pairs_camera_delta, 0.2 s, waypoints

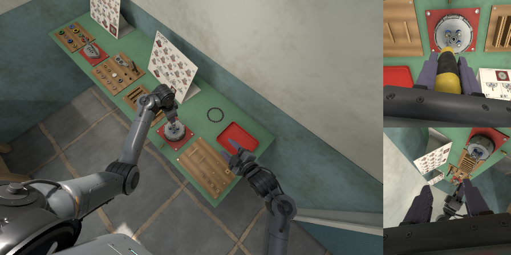R 153 84 730, -38 -48 79, -44 84 30, 52. L -109 -49 893, 1 40 92, -53 -77 34, 33. Base. Head 31 67. Camera 1837, 0 -39 -92

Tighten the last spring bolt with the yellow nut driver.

R: position x=+0 y=+0 z=+0 rotation rx=+0.1 ry=+0.1 rz=+0.0 | L: position x=+1 y=+0 z=+0 rotation rx=+0.0 ry=+11.3 rz=+25.9 grip=-33 | base forward=+0 left=+0 turn_left=+0.0 | head pan=-0.1 tilt=+0.0
